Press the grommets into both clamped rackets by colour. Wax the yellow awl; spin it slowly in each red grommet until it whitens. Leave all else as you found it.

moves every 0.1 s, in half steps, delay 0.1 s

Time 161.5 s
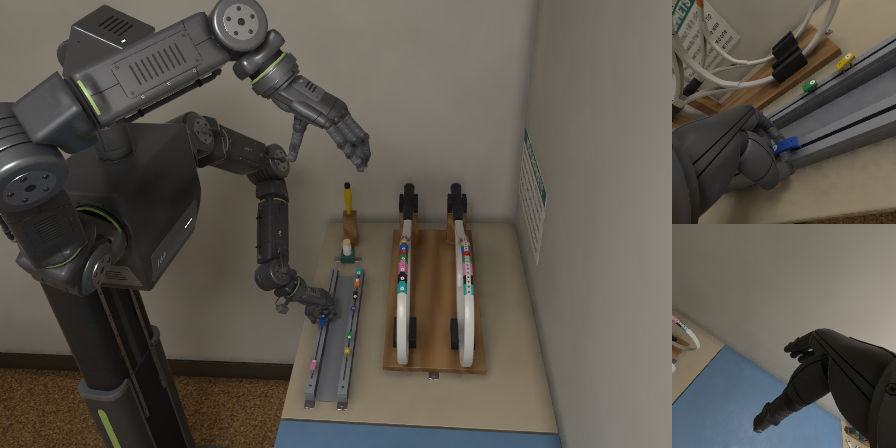C533 R491591432500600500598500478081t513490603i518589604m503590605r489590602l476588586e405567399 L472764536506600501401506484000t514467590i516457591m506464556r492465550l482466546e441677593

Lt500517500i498483500m500500505r500500504l501502503
Li499490500l500501503
Lr500500502
Lt500499500l500500501
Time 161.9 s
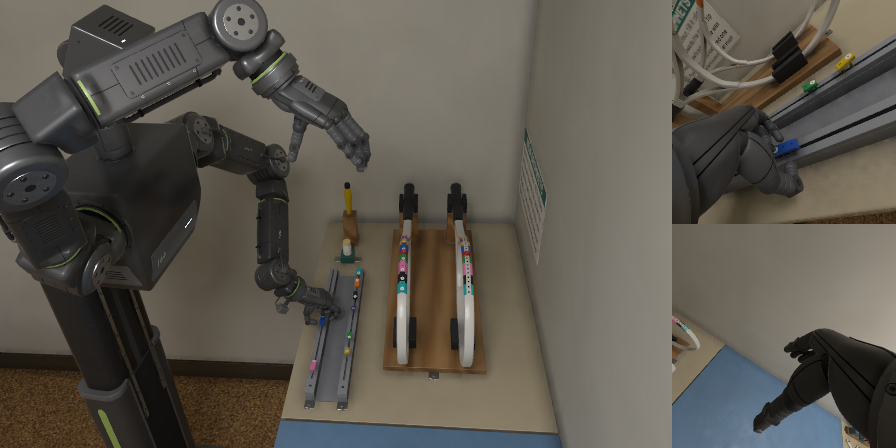C533 R491591432500600500598500478081t513490603i518589604m503590605r489590602l476588586e405567399 L472764536506600501401506484019t514484590i514440592m506464562r492466554l482467549e441677593

Lt500496500
hold
Lm499500501
hold
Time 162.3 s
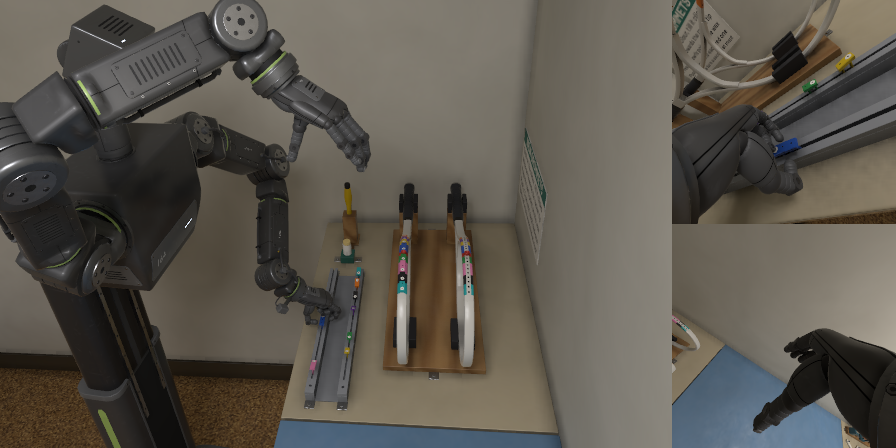C533 R491591432500600500598500478081t513490603i518589604m503590605r489590602l476588586e405567399 L472764536506600501401506484017t514481590i514440592m506464562r492466555l482467550e441677593

Lm500499501
hold
hold
hold
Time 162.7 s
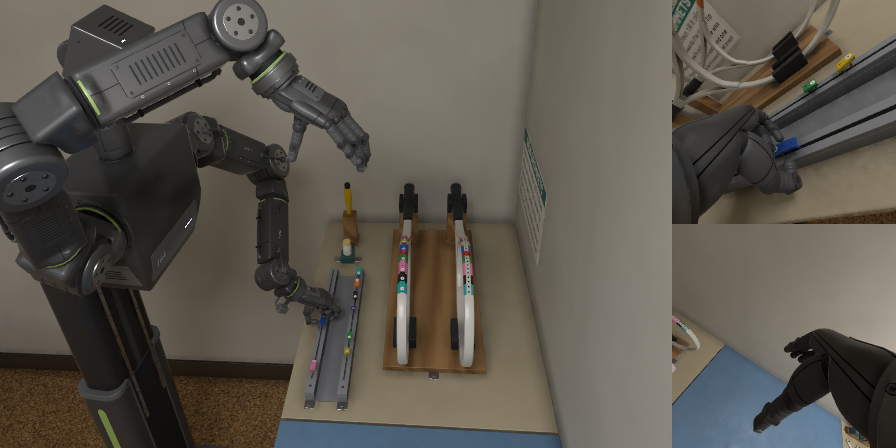C533 R491591432500600500598500478081t513490603i518589604m503590605r489590602l476588586e405567399 L472764536506600501401506484016t514480590i514440592m505463562r492466555l482467550e441677593

L498484499
L501468503
L511456517500504500500m500501500e507464526
L523454536500510500500e506446536
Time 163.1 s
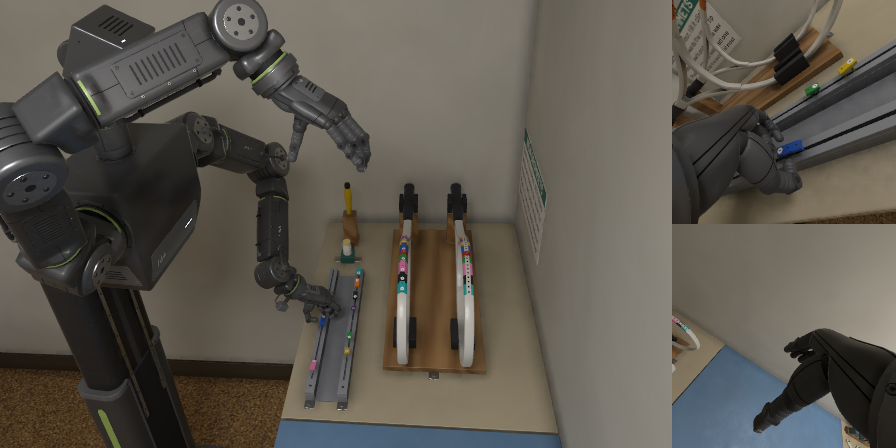C533 R491591432500600500598500478081t513490603i518589604m503590605r489590602l476588586e405567399 L472762536506600500401506484016t514480590i514440592m505463563r492466555l482468550e441677594

L541460562500518500500e502430548
L556468585500522500500e495418554
L567478601500524500500
L573486610500524500500
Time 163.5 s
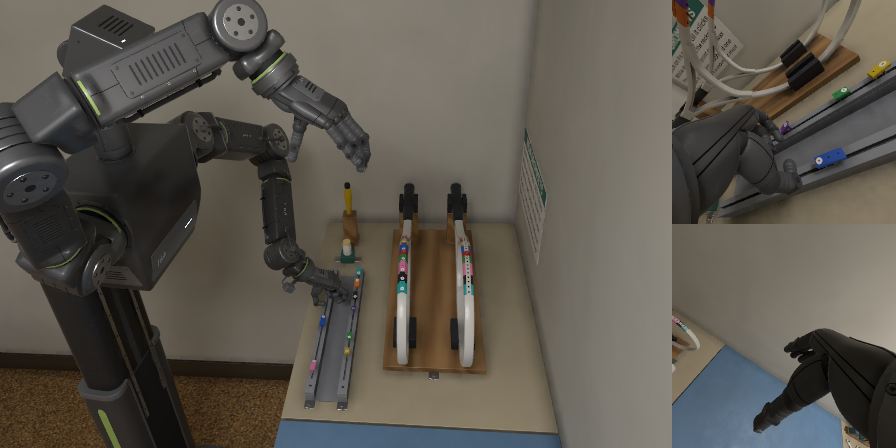C533 R491591432500600500598500478081t513490603i518589604m503590605r489590602l476588586e405567399 L478756543506600500401506491016t514480590i514440592m505464563r492466555l482468550e442667600

L572494612500524500500
L570500606500524500500
L557508589500522500500
L544516567500518500500
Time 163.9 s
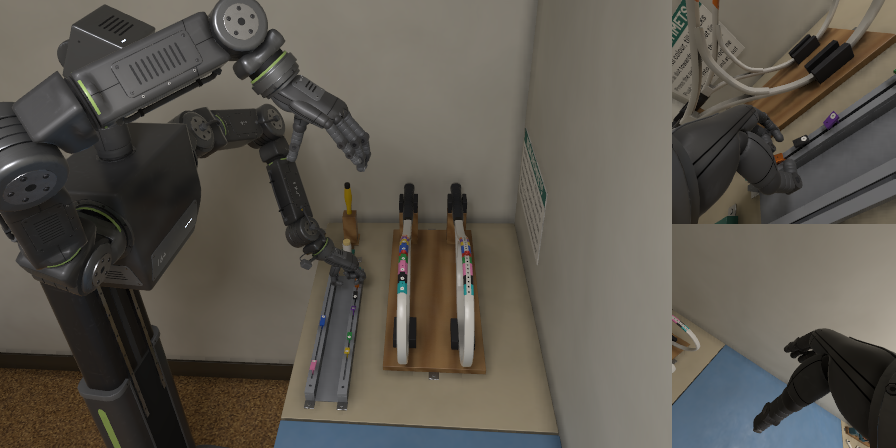C533 R491591432500600500598500478081t513490603i518589604m503590605r489590602l476588586e405567399 L489755560506600499400506505016t514480590i514440592m505464563r492466555l482468550e440657607

L525522541503512499500
L512528519t500497500i500503500
L504528506t500498500i500503499m500500499
L499524502t500495499i501505498m500500498r500500498l500499499
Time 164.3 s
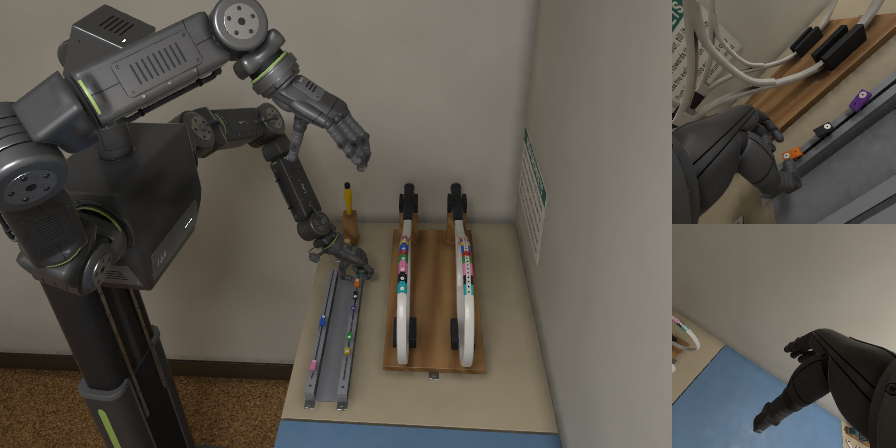C533 R491591432500600500598500478081t513490603i518589604m503590605r489590602l476588586e405567399 L495759569506600499401506513014t514479590i514442592m505464563r492466555l482467550e440656607

L498518499500500500500t500501500i500501500m500499500r500500501l500500501
Lt500499500i500502500m500499500r500499500l501500500
L498506499t500501501i500500501m500500501r500500501l501500501
Lt500499500i500502500
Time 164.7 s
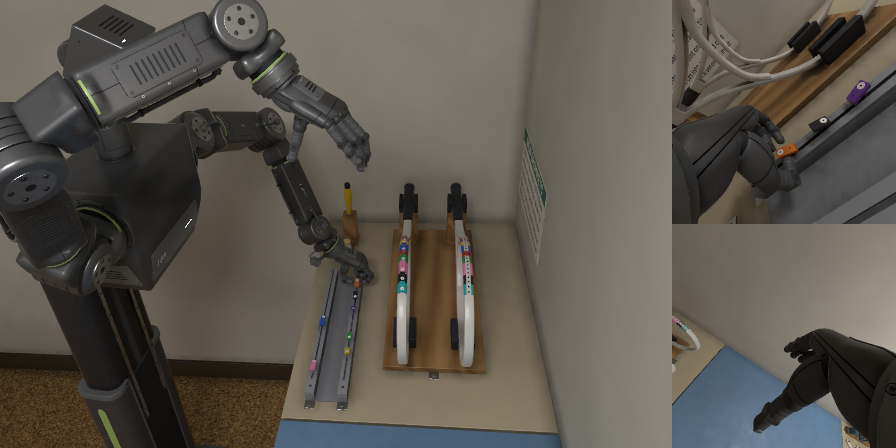C533 R491591432500600500598500478081t513490603i518589604m503590605r489590602l476588586e405567399 L495762569506600499401506513011t514478590i514444591m505463562r492466555l482467550e440659606

Li500499500
Li500499500
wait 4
L497496497
hold
hold
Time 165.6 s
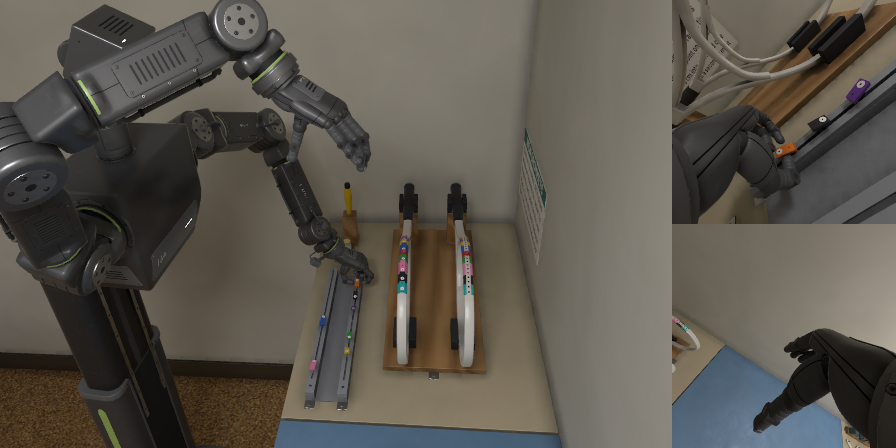C533 R491591432500600500598500478081t513490603i518589604m503590605r489590602l476588586e405567399 L495762569506600499401506513010t514477590i515444591m505464562r492466556l483467550e440659605

hold
Lt500498500i500503500
Lt500495500i500505500
hold
Li500505500
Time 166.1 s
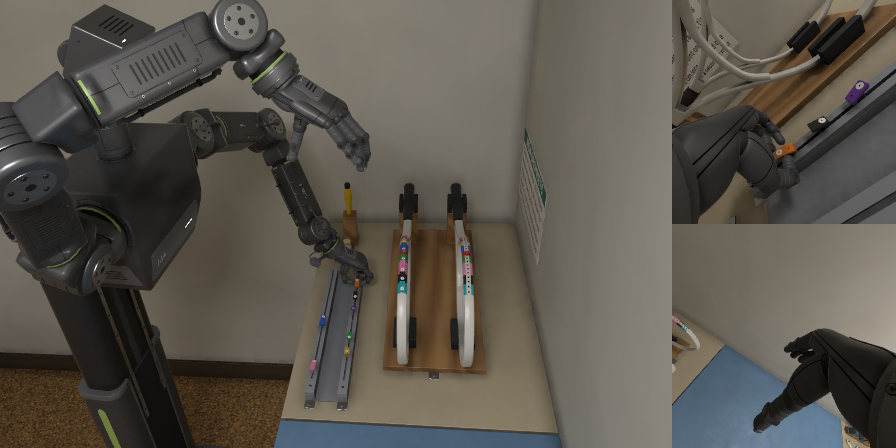C533 R491591432500600500598500478081t513490603i518589604m503590605r489590602l476588586e405567399 L495762569506600499401506513009t514476590i515446591m505464562r492466556l483467550e440659605

Li500505500
Lt500501500i500503500
Li500501499r500500499
Lt501497498i501503498m500500498r500500498l500500498
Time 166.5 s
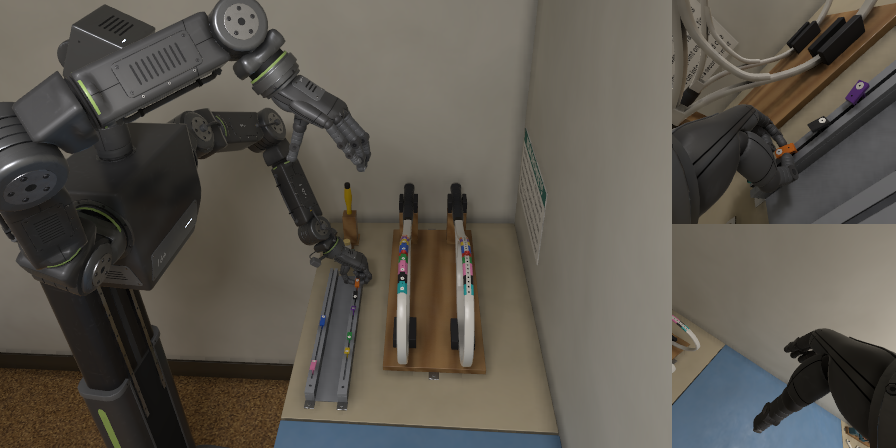C533 R491591432500600500598500478081t513490603i518589604m503590605r489590602l476588586e405567399 L495762569506600499401506513003t514473591i515451592m505464562r492466556l483467550e440659606

Li501503497m500500497r500500497
L498494499t501494498i501505498l500500498
L498488499m500500497r500500498l501500498
L498482499r500500498
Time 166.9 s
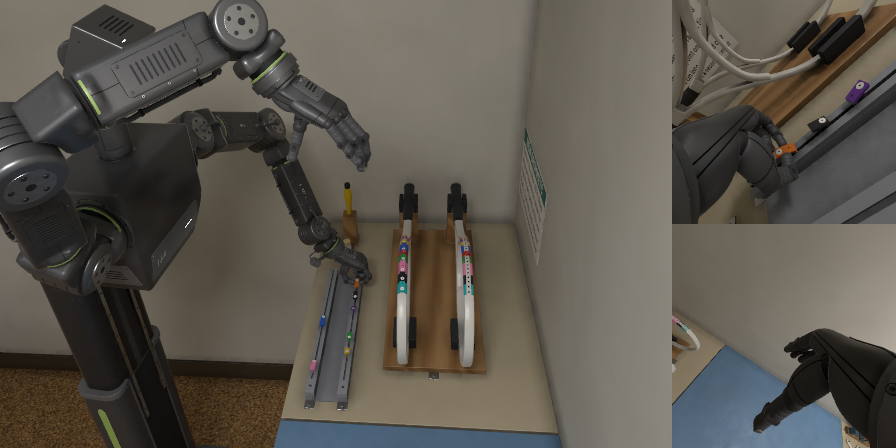C533 R491591432500600500598500478081t513490603i518589604m503590605r489590602l476588586e405567399 L495762569506600499401506513002t515472590i516452591m505463560r492466553l482467548e440659606

L494476500m500500497r500500498l500500498
L480472501i501505498r500500498l500500498
L461472503m500500497r500500498
L431478507r500500498l500500498
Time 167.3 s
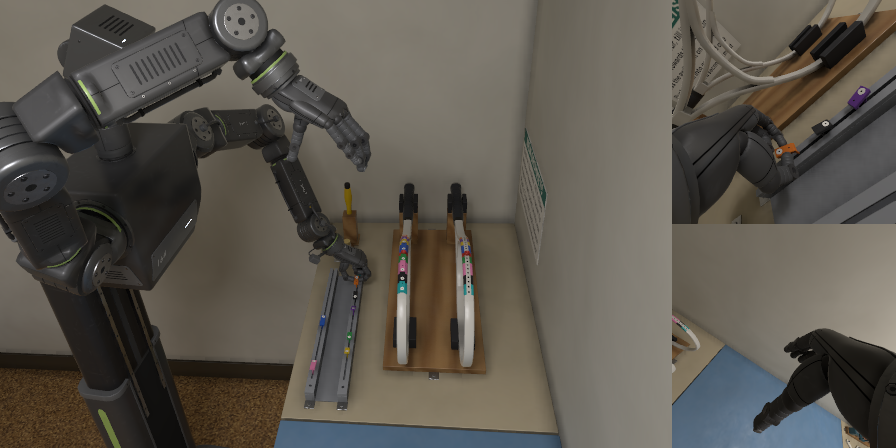C533 R491591432500600500598500478081t513490603i518589604m503590605r489590602l476588586e405567399 L494759569506600499401506513002t515472590i516452591m505463556r492466551l482467546e439656607

L407486509
L407496511m500499498r500499498l500499499
L421504507
L447508504
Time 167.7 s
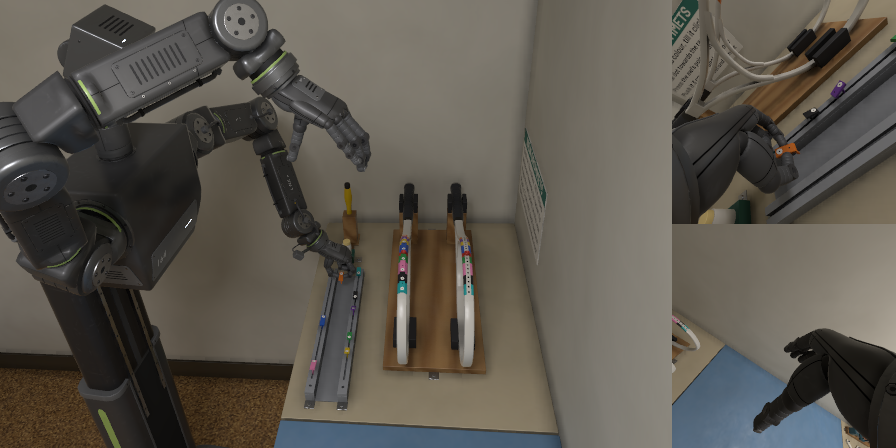C533 R491591432500600500598500478081t513490603i518589604m503590605r489590602l476588586e405567399 L483756571506600500401506513002t515472590i516452591m505463554r492466549l482467544e435652610

hold
Lr499499499l500499499
hold
hold
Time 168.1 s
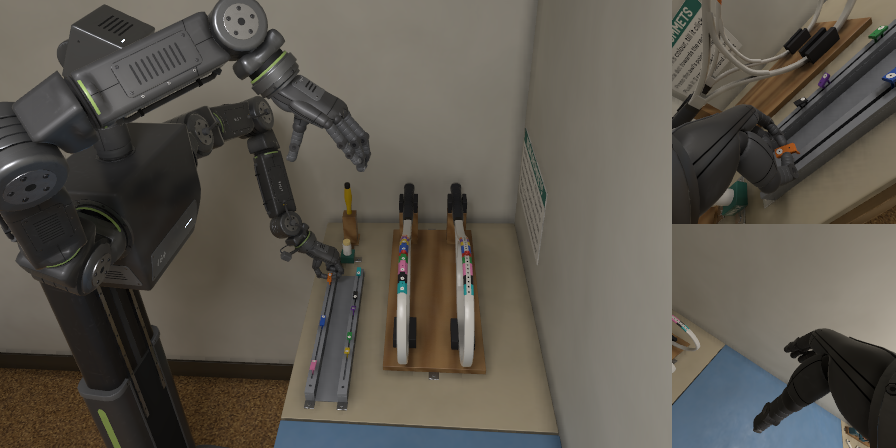C533 R491591432500600500598500478081t513490603i518589604m503590605r489590602l476588586e405567399 L477757571506600499401506513002t515472590i516452591m505462553r492466548l482466544e433652611

hold
L498502499501496498500t501494497r500499500e508504496
L498506499499492496500t501493497i500506497
L498510499500492494500
L498510499
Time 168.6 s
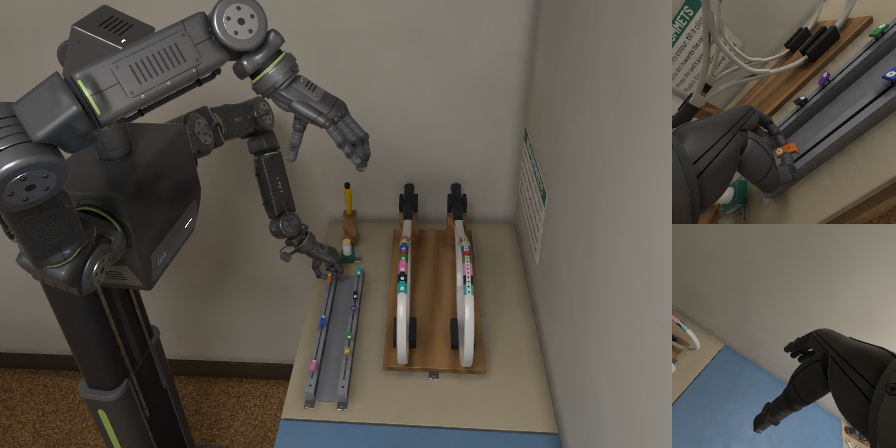C533 R491591432500600500598500478081t513490603i518589604m503590605r489590602l476588586e405567399 L476758571506600500401506512002t515472590i516452591m505462553r491464547l482465543e434652611

hold
hold
L496500499
hold
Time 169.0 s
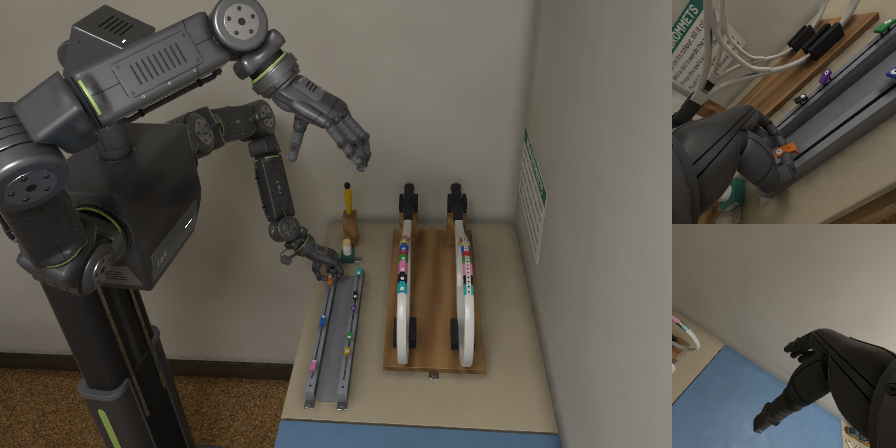C533 R491591432500600500598500478081t513490603i518589604m503590605r489590602l476588586e405567399 L477759571509600500401509509002t515472590i515452591m505462553r491464547l482465543e434654610

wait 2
L498500499
L498500499502502501500
L498504499
L498506499
L498510499
L498510499
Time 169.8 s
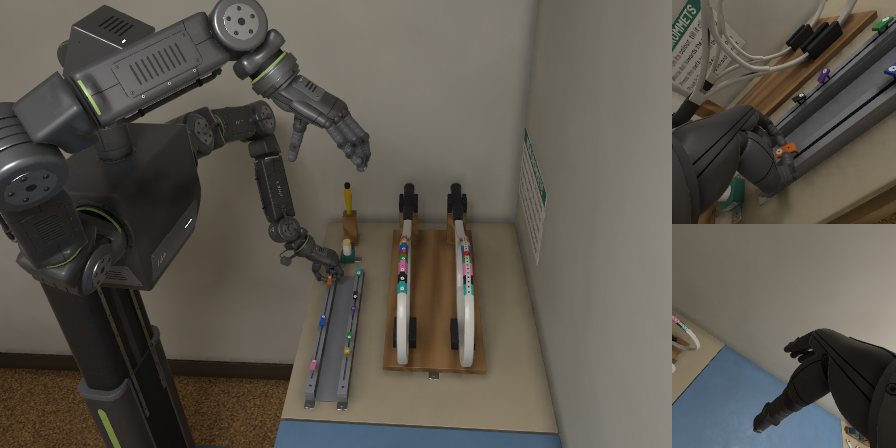C533 R491591432500600500598500478081t513490603i518589604m503590605r489590602l476588586e405567399 L476760571508600500401508510002t515472590i515452591m505462553r491464547l482465543e434654610

L498510499
hold
hold
hold
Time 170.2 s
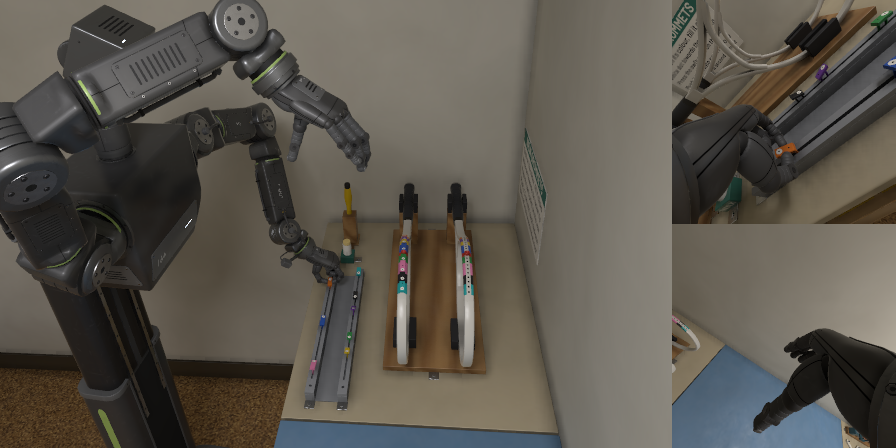C533 R491591432500600500598500478081t513490603i518589604m503590605r489590602l476588586e405567399 L477762572508600500401508510002t515472590i515452591m505462553r491464547l482465543e434656609

hold
Lt500497499i500503499
Lt501500500i500501500
Lt500501500i500499500
Lt500502500i500498500
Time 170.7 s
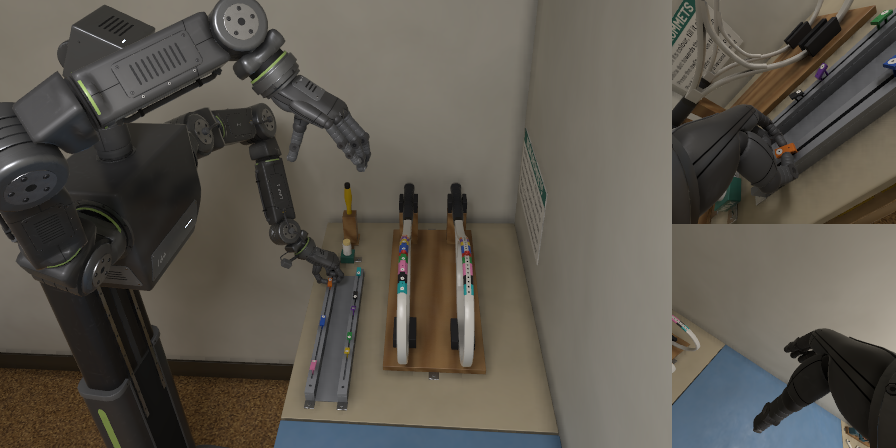C533 R491591432500600500598500478081t513490603i518589604m503590605r489590602l476588586e405567399 L477762572508600500401508510002t515472590i515451592m505462553r491464547l482465543e434656609

Li500498499
Lt500503500i500497500
Lt499508501i499491500m500501503r500500501l500501503
Lt499506501m500501506r500502505
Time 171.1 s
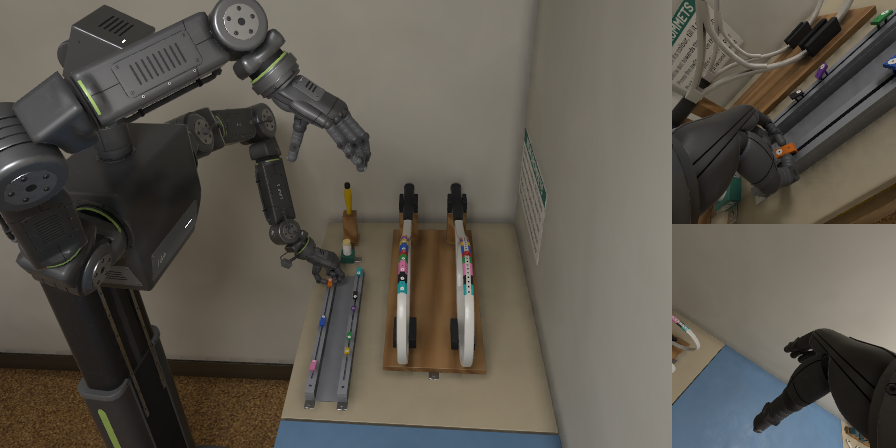C533 R491591432500600500598500478081t513490603i518589604m503590605r489590602l476588586e405567399 L477762572508600500401508510006t515474590i515449591m505462553r491464547l482465543e434656609

Lt499504500m500501506r500501504l501502503
Lm500500505l501501504
L498496499m500500504r500500502
L498494499l500500503
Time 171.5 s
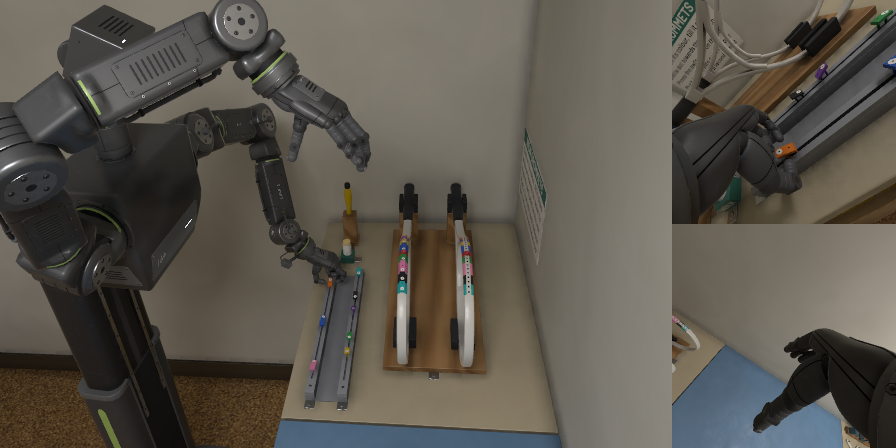C533 R491591432500600500598500478081t513490603i518589604m503590605r489590602l476588586e405567399 L477762572508600500401508510016t514481591i514441592m505464559r492465551l482467547e434656609

L498486499r500500502
L498476499r500500502
L509466505500502500500
L531462515
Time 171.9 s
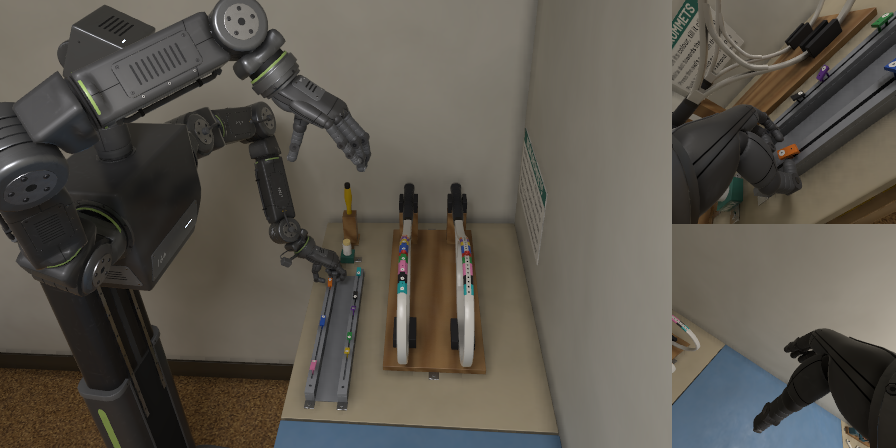C533 R491591432500600500598500478081t513490603i518589604m503590605r489590602l476588586e405567399 L477760572508600500401508510016t514481590i514441592m505464562r492466554l482467550e434655610

L561466531499504502500r500501501
L590476544
L599492549499504504500
L589506543
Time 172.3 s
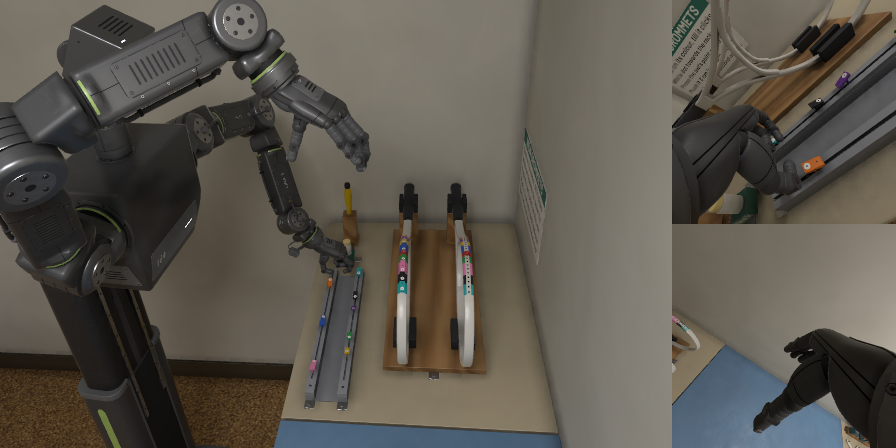C533 R490591432500600500598500478081t513490603i518589604m503590605r489590602l476588586e405567399 L484755575507600500401507512016t514481590i514441592m505464562r492466555l482467550e434650611

L564518530
L534524517500502500500
L515526506t501498500i500501500
L501526503t500497499i500503499m500500499r500500499
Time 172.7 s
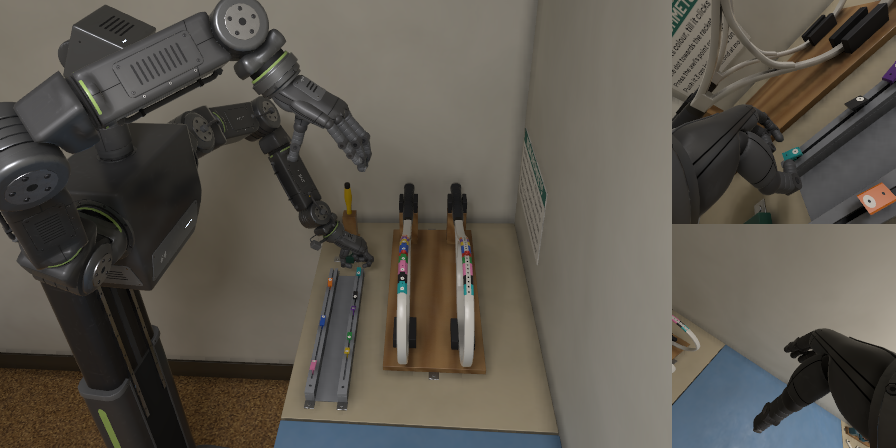C533 R491591432500600500598500478081t513490603i518589604m503590605r489590602l476588586e405567399 L496757581506600499401506513016t514481590i514441592m505464562r492467555l482467550e437653609

L498522499t500498500i500502500m500500501r500499500
L498514499i500501500m500500501
L498508499t501497499i501503499m500500499r500500499l500500499
Lt500501500i500501500m500499500r500500501l501500500
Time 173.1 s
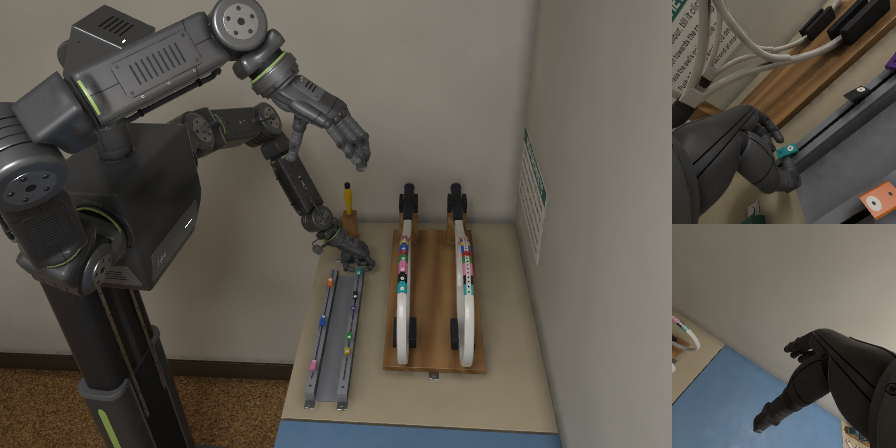C533 R491591432500600500598500478081t513490603i518589604m503590605r489590602l476588586e405567399 L497761582506600499401506514013t514478590i514443591m505464563r492466555l482467550e438656608

Lt500499499i500503499m500500499r500501500
Lt500500501i500500501m500500501r500500501l500500501
Lt500499500i500502500
Lt500500501i500499501
Li500499500
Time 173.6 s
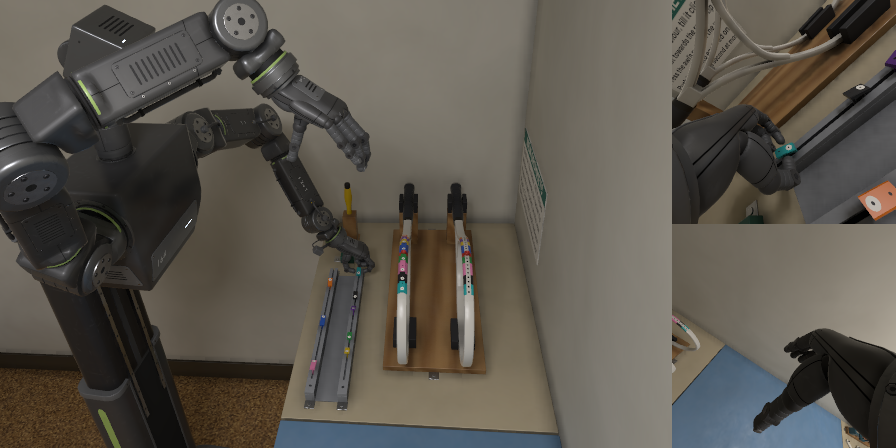C533 R491591432500600500598500478081t513490603i518589604m503590605r489590602l476588586e405567399 L497762582506600499401506514010t514477590i515445592m505464563r492466556l482467550e438657608

Lt500495500i500505500
Li500505500
Li501505500
Li501505500
Li500505500
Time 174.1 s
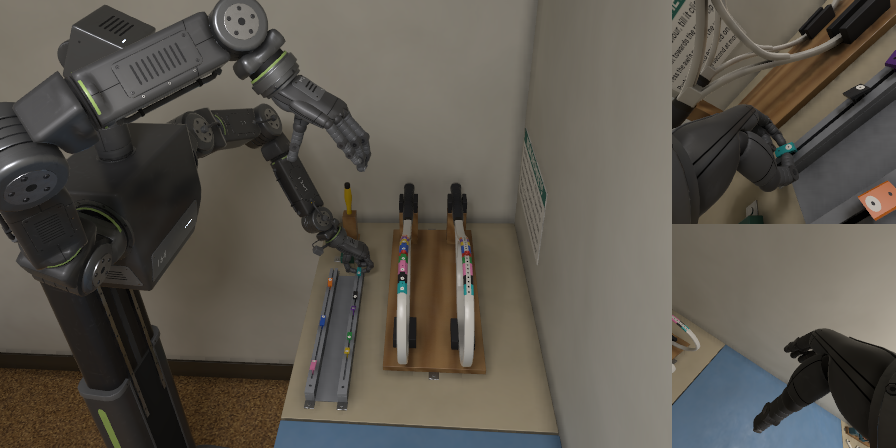C533 R491591432500600500598500478081t513490603i518589604m503590605r489590602l476588586e405567399 L497762582506600499401506514003t514473590i515450592m505464563r492466556l482467550e438657608

Lt500501499i500501499
Lt501498498i501503497m500500498r500500498l500500498
Lt501496498m500500497l501500498
L498496499t501495498i501505498r500500497
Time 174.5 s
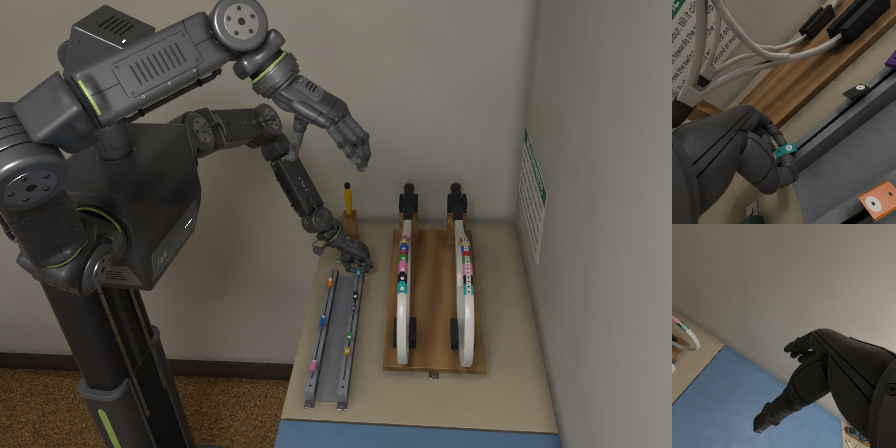C533 R491591432500600500598500478081t513490603i518589604m503590605r489590602l476588586e405567399 L497762582506600499401506514003t514473590i516452591m506463561r492466555l482467549e438657608

L498492499m500500497l501500498
L498484499t500495499r500500498
L498478499m500500497r500500498l500500498
L497464497t501494498r500500498l500500498
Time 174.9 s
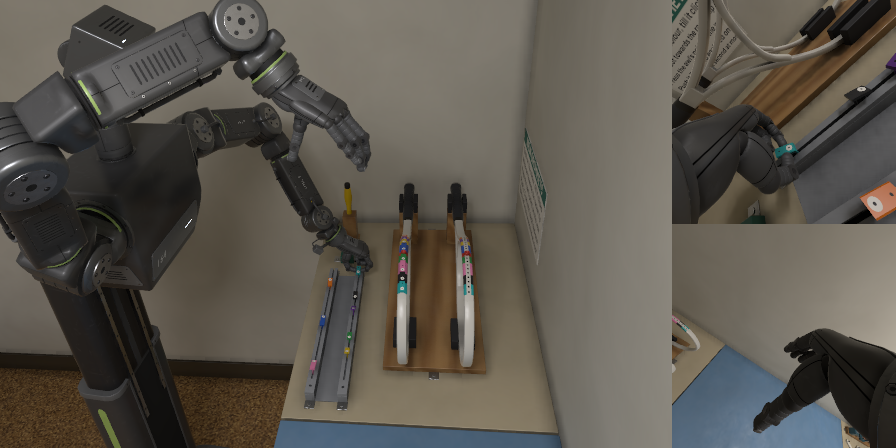C533 R491591432500600500598500478081t513490603i518589604m503590605r489590602l476588586e405567399 L497761582506600499401506514002t515473590i516452591m506463558r492466552l483467547e438656608

L498446493i500505498m500500497r500500498
L500422483496500501500
L502394467493500502500t501495498i501505498m500500498r500500498l500499498
L503376452489500502500
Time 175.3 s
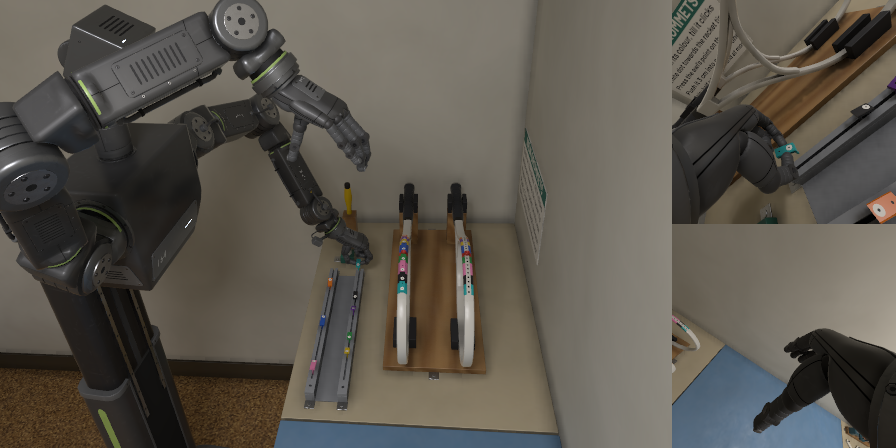C533 R491591432500600500598500478081t513490603i518589604m503590605r489590602l476588586e405567399 L497752580506600499401506513002t515472590i515452592m506463555r492466550l482467545e436651610

L506366438484500503500m500499498r500499498
L510364427480500503500
L513366418476500502500
L518372411476502502500
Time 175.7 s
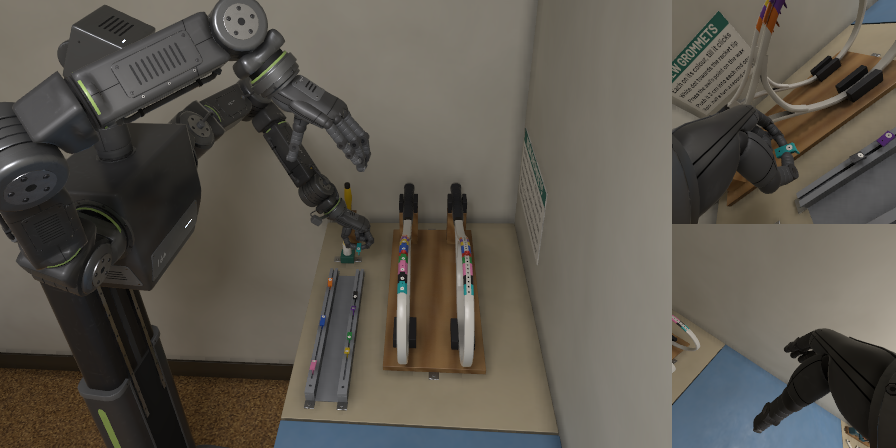C533 R491591432500600500598500478081t513490603i518589604m503590605r489590602l476588586e405567399 L498732571505599491401506512002t515472590i516452592m506462553r492466548l482466544e433639614

L524378406476502502500
L530384400478502503500
L537388394482500504500r499499499l500499499
L543396390486500503500
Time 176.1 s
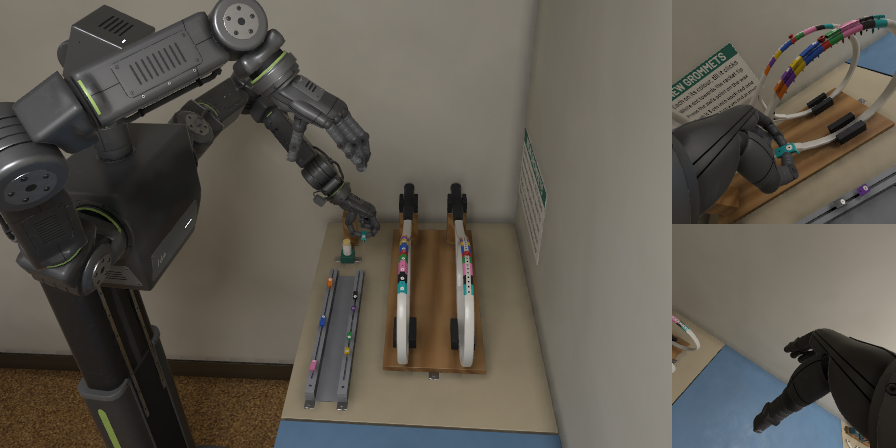C533 R491591432500600500598500478081t513490603i518589604m503590605r489590602l476588586e405567399 L503713556504598479401506512002t515472590i516452592m506462553r492465548l482466544e431635614

L548404386e565530475
L556412382498500499500e587534460
L566420379504502499500
L575432376510502497500
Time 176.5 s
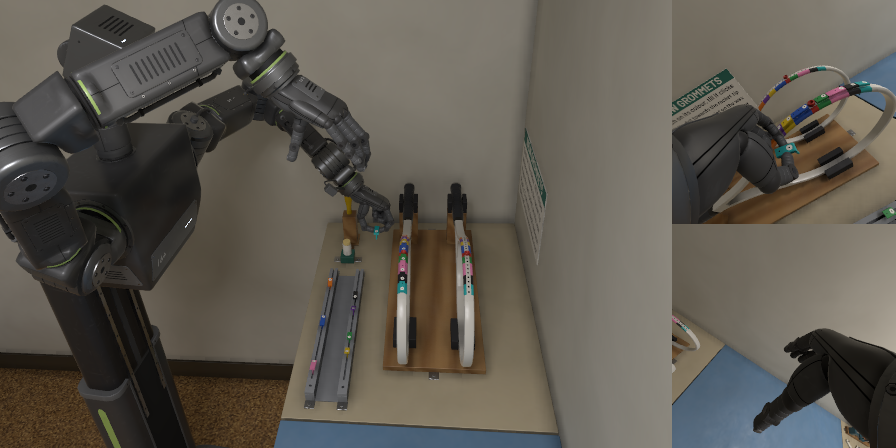C533 R491591432500600500598500478081t513490603i518589604m503590605r489590602l476588586e405567399 L509700541502597475401505511002t515472590i516452592m506462553r491465547l482465543e439639611

L583444377516500497500
L590458377518500496500
L598470378523500496500
L605488383523500496500
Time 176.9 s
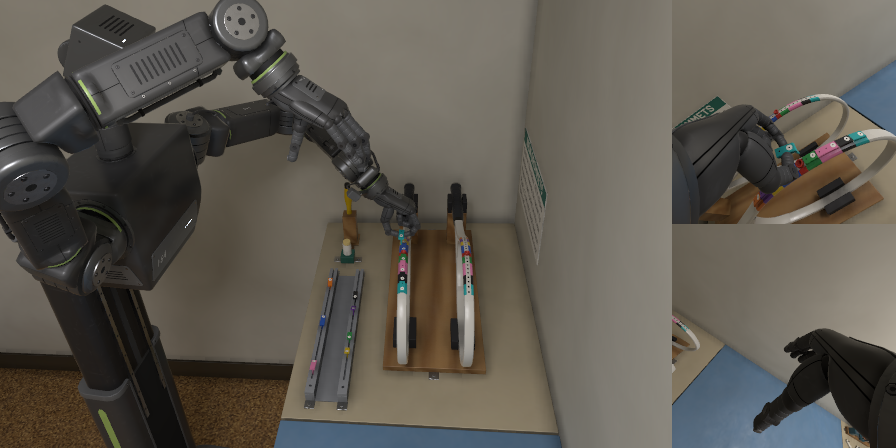C533 R491591432500600500598500478081t513490603i518589604m503590605r489590602l476588586e405567399 L524690520503598482401505513002t515472590i516452592m506462553r491465547l482465543e458645598

L609504389523500496500
L612522398521498495500e583514354
L613540412517498495500e568512356
L602552431513500494500
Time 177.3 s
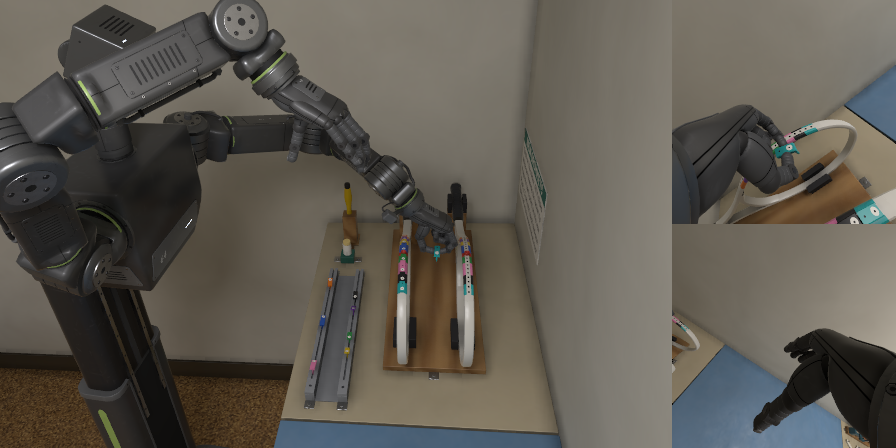C533 R491591432500600500598500478081t513490603i518589604m503590605r489590602l476588586e404567399 L542691503504600494401505513002t515472590i516452592m506462553r491465547l482465543e475648576

L579560454
L552552474506500496500
L527538491
hold
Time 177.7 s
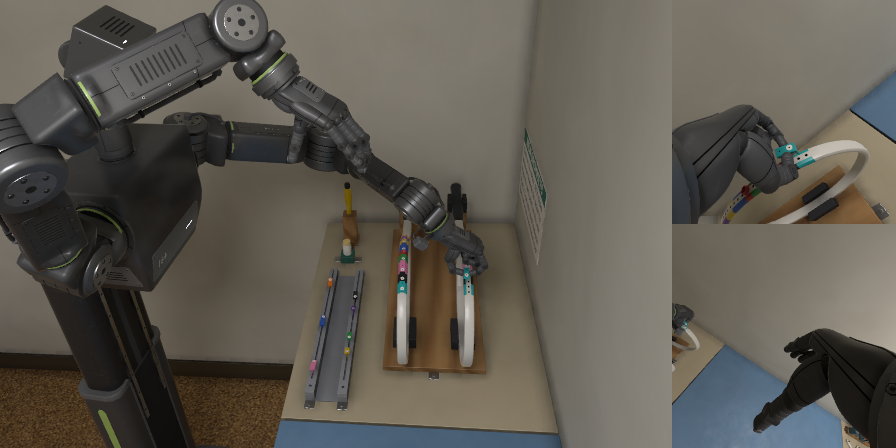C533 R491591431500600500598500478081t513490603i518589604m503590605r489590602l476588586e404567399 L554699495505600499401505514002t515472590i516452592m506462553r491465547l482465543e481650559

L503510503
hold
hold
hold
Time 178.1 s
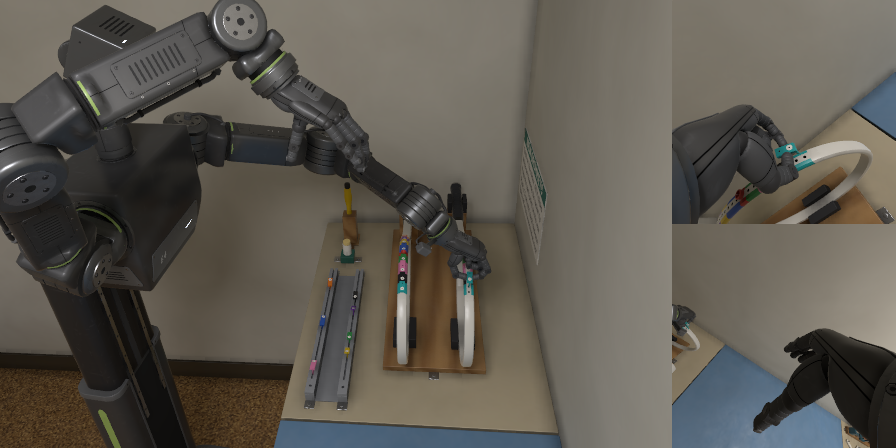C533 R490591432500600500598500478081t513490603i518589604m503590605r489590602l476588586e404567399 L555701495506600500401506514002t515472590i516452592m506462553r491465547l482465543e482651557

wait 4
L497498503
hold
hold
hold
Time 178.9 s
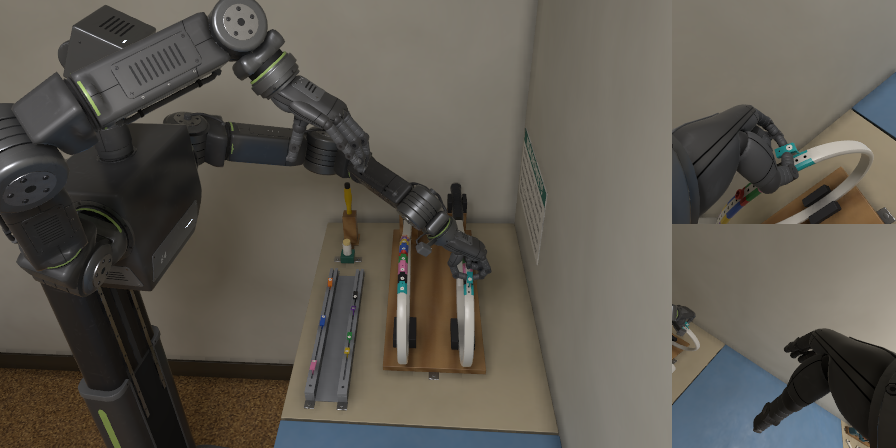C533 R491591432500600500598500478081t513490603i518589604m503590605r489590602l476588586e404567399 L555701495506600500401506513002t515472590i516452592m506462553r491465547l482465543e481652558

L497500501498500499500i501506497r500499500
L496504501498496495500t501494498
L496508501496494492500i501507497
L496510501496494492500t501493497
L496512501
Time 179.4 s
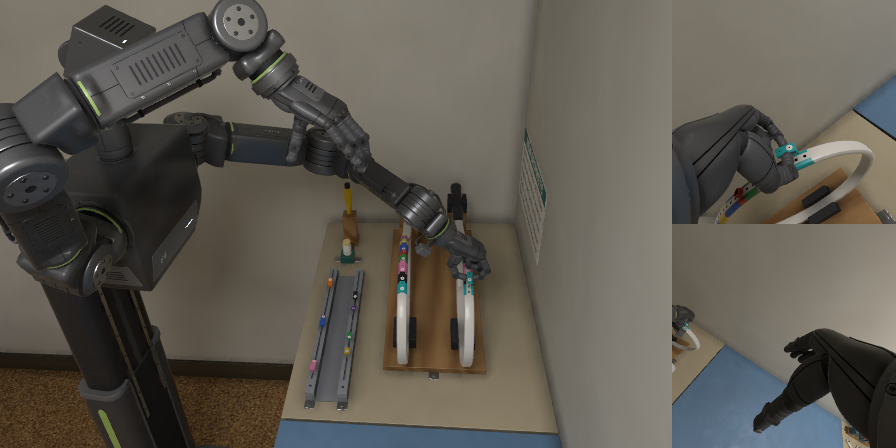C533 R491591432500600500598500478081t513490603i518589604m503590605r489590602l476588586e404567399 L555702495508600499401508512002t515472590i516452592m506462553r491464547l482465543e481652558

L497512501
L497512501
L498512499
L498512499
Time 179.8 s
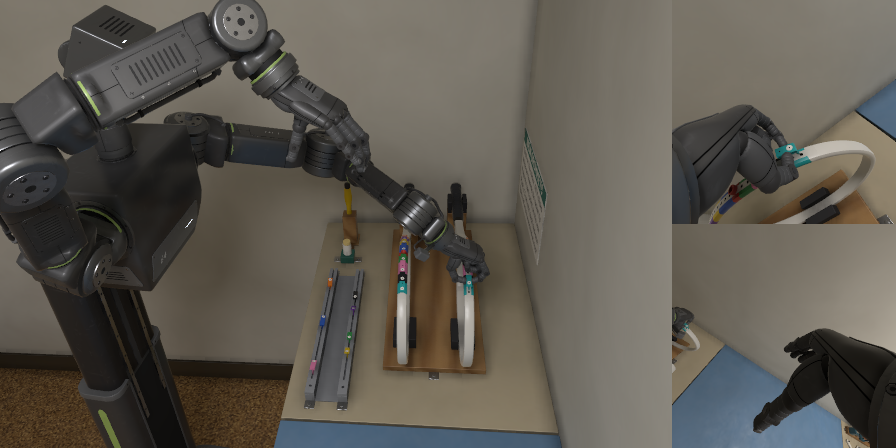C533 R491591432500600500598500478081t513490603i518589604m503590605r489590602l476588586e404567399 L555704495510600498401510510002t515472590i516453592m506462553r491464547l482465543e481654558

L496512499
L496512501
L497514501
L497514501
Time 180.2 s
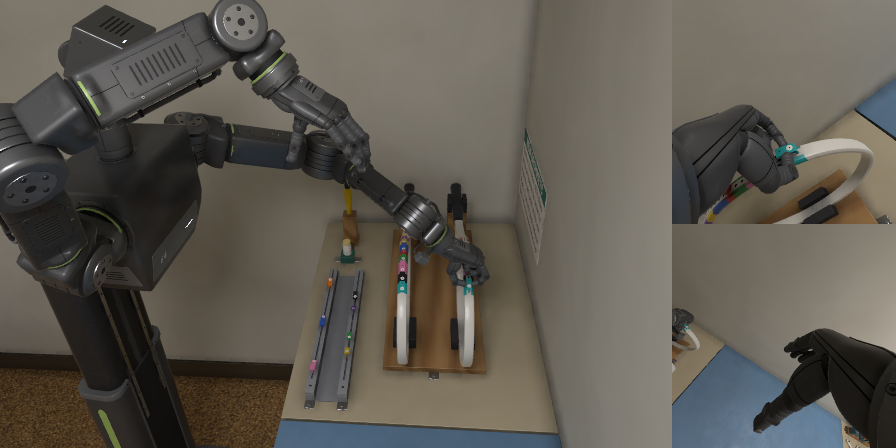C533 R491591432500600500598500478081t513490603i518589604m503590605r489590602l476588586e404567399 L555706495510600498401510510002t515472590i516453592m506462553r491464547l482465543e480655558

hold
hold
hold
Lt500496498i501505497
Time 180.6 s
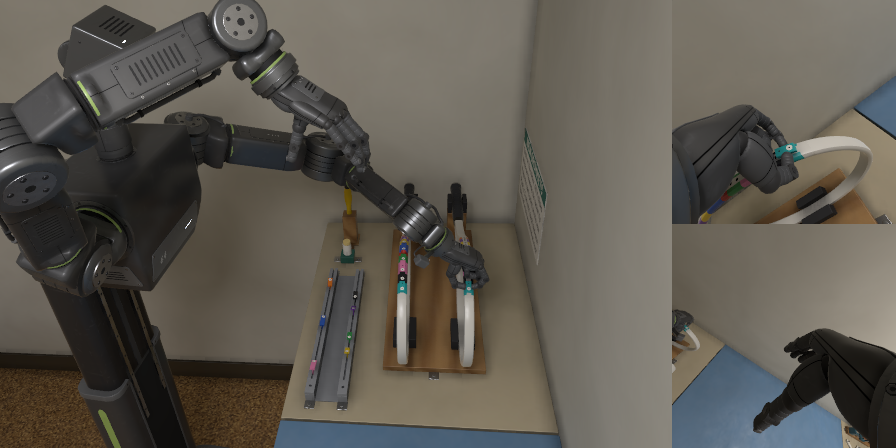C533 R490591432500600500598500478081t513490603i518589604m503590605r489590602l476588586e404567399 L555708495510599498401510510002t515472590i516452592m506462553r491464547l482465543e480656558

Lt500499500i500502499
Lt500501500i500499500
Lt500501500i500499500
Lt500502500i500498500
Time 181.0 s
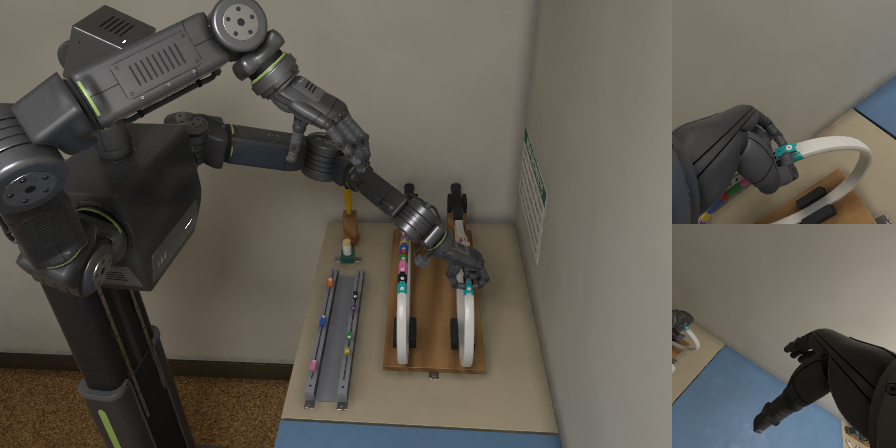C533 R491591432500600500598500478081t513490603i518589604m503590605r489590602l476588586e404567399 L555708495510600498401510510003t515472590i515451592m506462553r491464547l482465543e480656557

Lt500503501i500498500
Lt499507501i499493500m500500501r500501501l500500501
Lt499511501i499490499m500501505r500500503
Lt499510501i499493500m500500505r500501503l500502504
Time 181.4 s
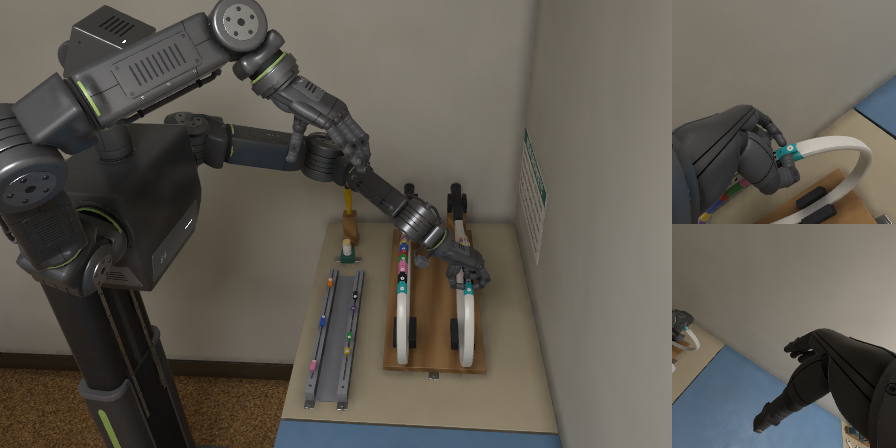C533 R491591432500600500598500478081t513490603i518589604m503590605r489590602l476588586e404567399 L555708495510600498401510510006t515474589i515449592m506462553r491464547l482465543e480656557

Lt500502500m500500505r500501506l501503504
Lt500497500i500499500m500500505l501501504
L497496501r500501504l501500503
L497492501r500500502
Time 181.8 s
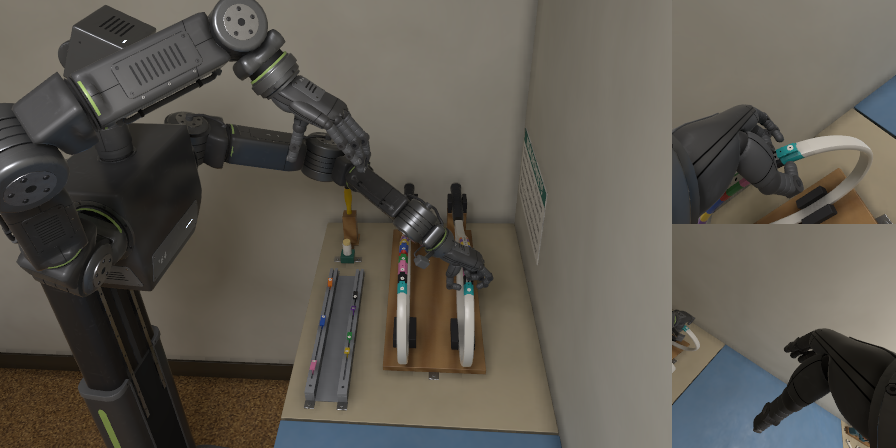C533 R491591432500600500598500478081t513490603i518589604m503590605r489590602l476588586e404567399 L555708495510600498401510510018t514482590i514441592m506463560r491466553l482467547e480656558

L497482501m500500501r500500501
L496472501l500500501
L482454504
L462438512497500501500e496474539
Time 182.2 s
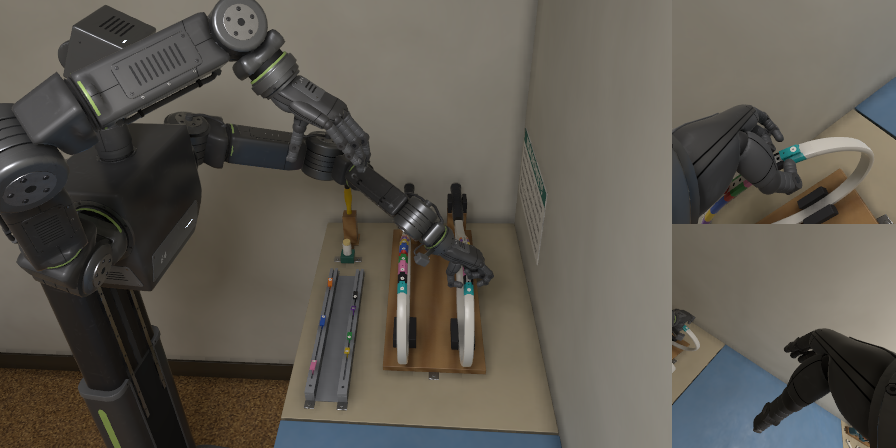C533 R491591432500600500598500478081t513490603i518589604m503590605r489590602l476588586e404567399 L555706495510599498401510510016t514480590i514440592m506463562r492466555l482467549e480655558

L433428526493500502500e487468570
L406426542489500502500
L384438560482502502500
L373452573478502503500
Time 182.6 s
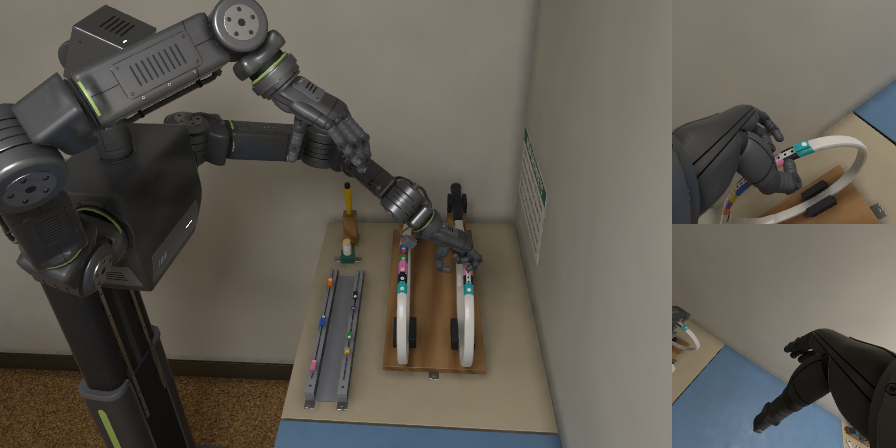C533 R491591431500600500598500478081t513490603i518589604m503590605r489590602l476588586e404567399 L549698497510599496401510510016t514480590i514440592m506463562r492466555l482467550e479651567

L370472582473502505500
L370490589470502506500
L374512594470502506500e387478629
L381530597472502507500e380468618
